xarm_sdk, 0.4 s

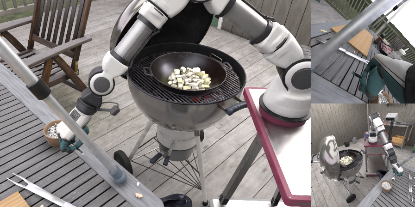R 960 72 815, 5 -10 -99, 73 68 -3, 0, tips 18 37 106, 19 52 108, 7 44 70, -10 41 61. Camera 738 741 1508, -2 -80 -60, -100 -1 5
arm.set_servo_cartesian([960.5, 72.4, 815.3, -178.4, 6.2, 133.1])
arm.set_gripper_position(0)
arm.move_thumb(17.8, 37.2, 106.1)
arm.move_index(19.0, 52.4, 108.1)
arm.move_middle(6.6, 43.8, 69.6)
arm.move_ring(-10.1, 41.1, 61.5)

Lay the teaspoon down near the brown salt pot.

arm.set_servo_cartesian([967.6, 88.0, 753.8, -178.6, 7.8, 134.6])
arm.move_thumb(18.3, 41.2, 104.0)
arm.move_index(19.5, 48.4, 106.0)
arm.move_middle(6.5, 44.0, 69.0)
arm.move_ring(-10.1, 41.1, 61.4)
